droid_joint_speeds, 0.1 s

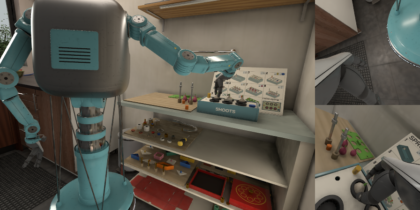R joints -32 41 82 67 82 -84 -63, 111 -718 859, 4 6 -100, 99 -14 3, 26, tips 15 18 124, 15 75 125, 6 44 74. L joints -17 27 -38 58 -10 -25 49, 28 340 444, -54 17 -83, -84 -1 54, 96, tips 15 12 123, 21 -106 124, 4 -106 125. Torso joints 293. Base. Camera -840 -263 1007, 97 -10 -23, -9 -100 4

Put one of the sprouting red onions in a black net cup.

[-0.23, 0.09, 0.33, 0.34, 0.09, -0.28, 0.38, 0.73, 0.000, 0.000, 0.000, 0.000, 0.000, 0.000, 0.000, 0.000, 0.000, 0.00, 0.00, 0.00, 0.00, 0.00, 0.00, 0.00, 0.00, 0.000, 0.000, 0.000, 0.000, 0.000, 0.000, 0.000, 0.000, 0.000, 0.000, 0.000, 0.000, 0.00]
